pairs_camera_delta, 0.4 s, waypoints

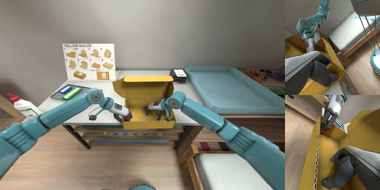R 67 138 613, 0 74 67, -84 -37 41, 61, tips 15 9 124, 21 83 125, 4 87 125. L -108 152 553, 1 74 67, -100 4 -4, 6, tips 16 -37 122, 21 -58 123, 4 -59 122. Base. Head 0 42. Camera 1428, 0 -74 -67

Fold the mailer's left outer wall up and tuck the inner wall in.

R: position x=+2 y=+8 z=+6 rotation rx=-1.0 ry=+0.7 rz=-0.7 grip=+3 thumb thumb_x=+0 thumb_y=-1 thumb_z=+0 index index_x=+0 index_y=+4 index_z=+0 middle middle_x=+0 middle_y=-1 middle_z=+0 | L: position x=+0 y=-18 z=-11 rotation rx=+0.1 ry=+2.5 rz=-4.1 grip=+6 thumb thumb_x=+0 thumb_y=+3 thumb_z=+0 index index_x=+0 index_y=-4 index_z=+0 middle middle_x=+0 middle_y=-3 middle_z=+0 | base forward=+0 left=+0 turn_left=+0.0 | head pan=+0.1 tilt=+0.1
